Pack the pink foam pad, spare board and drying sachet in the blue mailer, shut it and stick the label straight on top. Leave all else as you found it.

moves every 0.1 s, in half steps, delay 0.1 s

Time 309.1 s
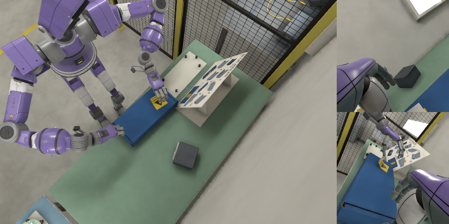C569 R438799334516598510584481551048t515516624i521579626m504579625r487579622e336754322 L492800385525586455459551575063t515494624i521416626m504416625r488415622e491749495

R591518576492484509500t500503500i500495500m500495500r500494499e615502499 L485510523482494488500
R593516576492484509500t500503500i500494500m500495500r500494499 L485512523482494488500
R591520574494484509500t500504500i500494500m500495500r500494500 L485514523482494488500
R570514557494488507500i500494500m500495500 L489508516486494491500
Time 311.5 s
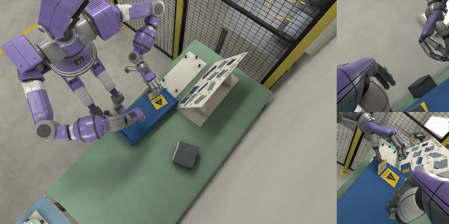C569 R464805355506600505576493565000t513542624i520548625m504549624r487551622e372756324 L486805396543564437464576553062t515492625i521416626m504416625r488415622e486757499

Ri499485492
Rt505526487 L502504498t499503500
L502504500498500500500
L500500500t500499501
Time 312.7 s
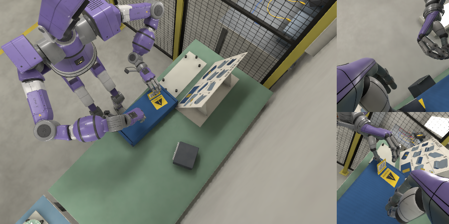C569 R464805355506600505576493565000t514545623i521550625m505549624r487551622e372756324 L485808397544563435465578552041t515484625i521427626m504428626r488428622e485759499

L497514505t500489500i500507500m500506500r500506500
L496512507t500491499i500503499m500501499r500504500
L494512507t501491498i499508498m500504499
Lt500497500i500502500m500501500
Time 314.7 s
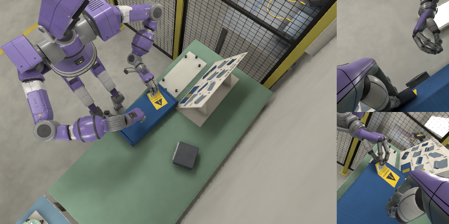C569 R464805355506600505576493565000t514545623i521550625m505549624r487551622e372756324 L483814399544563435465578552000t515461625i521450625m504449625r487450621e483762499

Lt501487496i499503498
Li499503498
hold
L503494496
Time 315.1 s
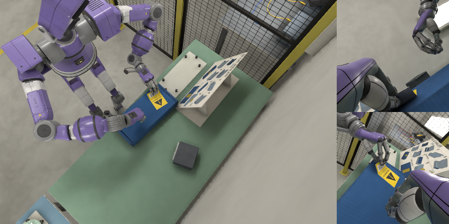C569 R464805355506600505576493565000t514545623i521550625m505549624r487551622e372756324 L483814399544563435465578552000t515461625i520450625m504449625r487450621e483762499

L505486495
L506478493
L506476491
L508478489
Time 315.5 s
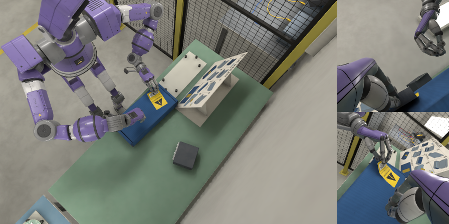C569 R464805355506600504576493565000t514545623i521550625m505549624r487551622e372756324 L484810398544563436464578552000t515461625i520450625m504449625r487450621e484761499

L508480489
L508482489
L508482491
L506482493
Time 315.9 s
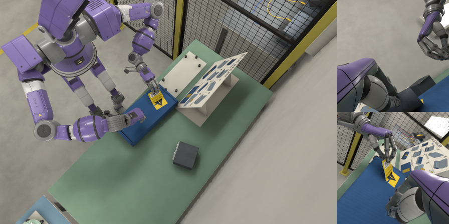C569 R464805355506600505576493565000t514545623i521550625m505549624r487551622e372756324 L485806396544563436465578552000t515460625i520450625m504448625r487450621e484759499

L506482493
L504486493
hold
hold
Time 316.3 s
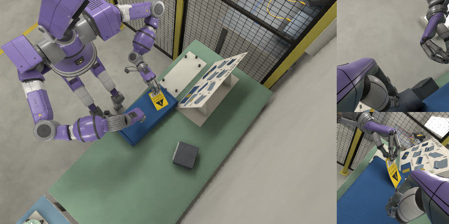C569 R464805355506600505576493565000t514545623i521550625m505549624r487551622e372756324 L486803395544563435465578552000t514460625i520450625m504448625r487450621e485757499

hold
L504484493500498500500e507492493
R498500498 L505466485
R497500495 L503458476498496498500
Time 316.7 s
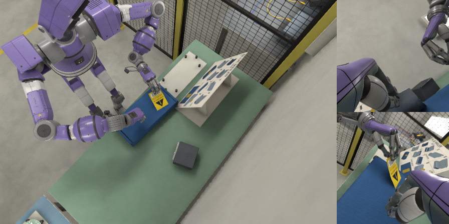C569 R464805355506600504576493565000t514545623i521550625m505549624r487551622e372756324 L487801394544562436464578551000t514460625i520450625m504448625r487450621e486757499

R493502493 L493464472498494498500
R488500489 L481472463496492497500
R483500484 L470478457496490497500
R482500480 L465486452498488500500
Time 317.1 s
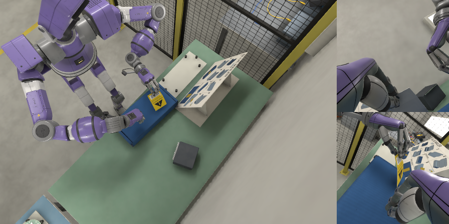C569 R462805354506600504576493564000t514545623i521550625m505549624r487551622e371756324 L485794388548561437463579549000t514460625i520450625m504448625r487450621e486760495

R482500480 L461492451498488500500
R480500480 L461498453498488500500
R480500480 L460502457500488498500e475572434
R480500480 L460504457500490500500i500503498m500504498r500501500
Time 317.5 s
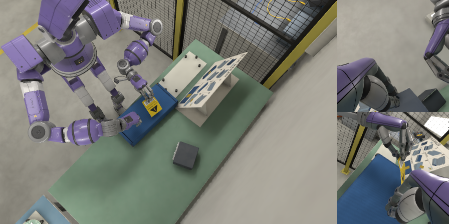C569 R458805349506600505576493565000t514545623i521550625m505549624r487551622e366756323 L477793378554560441459580544000t514460625i520450625m504448625r487450621e483777484

R482500480 L461504459500490500500
R488500487 L477504475
L490502490
hold
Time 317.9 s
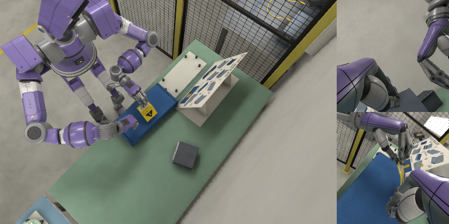C569 R455805346506600505576493565000t514545623i521550625m505549624r487551622e363756322 L471794371557560444457580542000t514460625i520450625m503448625r487451621e477788472

hold
L500510500
L500520502
L499526504
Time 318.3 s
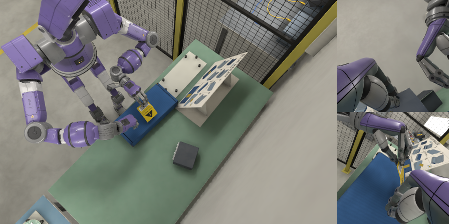C569 R455805346506600505576493565000t514545623i521550625m505549624r487551622e363756322 L471795371557560444457580542000t514460625i520450625m503448625r487451621e477788472

L499526504
L495524505
L493522507
L490522510
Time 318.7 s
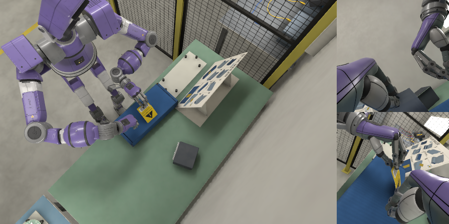C569 R455805346506600505576493565000t514545623i521550625m505549624r487551622e363756322 L470800372557560444457580542000t514460625i520450625m503448625r487451621e475789473

L490522510e497502505
L490522510
L492522511
L490522510
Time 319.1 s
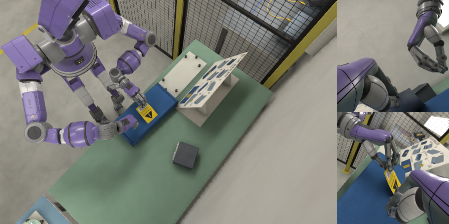C569 R455805346506600505576493565000t514545623i521550625m505549624r487551622e363756322 L468804375557560444457580542000t514460625i520450625m503448625r487451621e474790474

L490522508
L493522507
L493522507
L493520507
